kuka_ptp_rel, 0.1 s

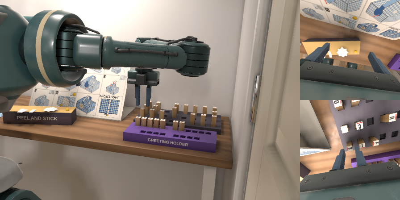R joints 81 71 -81 114 87 -91 44, 403 -326 81, 0 0 -100, -1 -100 0, 28. L joints 100 12 -89 105 -80 91 -87, 356 -26 148, -1 0 -100, 0 -100 0, 110. Torso joints 342. Base. Camera -530 -570 353, 94 22 -26, 23 -97 3

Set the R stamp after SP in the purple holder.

R: PTP_REL {A1 -0.59, A2 -0.02, A3 -0.24, A4 -0.03, A5 -0.50, A6 0.66, A7 -0.01}
